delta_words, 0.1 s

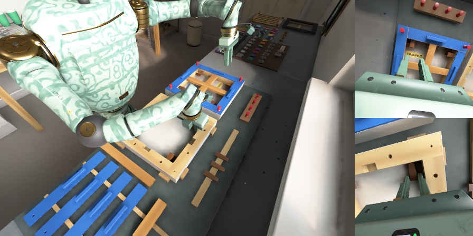R 72 528 403, 14 97 21, 82 0 -57, 23. L 246 399 703, 18 98 -12, -57 0 -82, 26. Base. Camera 562, 1 76 65, 100 -1 0

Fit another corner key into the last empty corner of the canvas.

R left 6 near 7 L right 0 B500500500
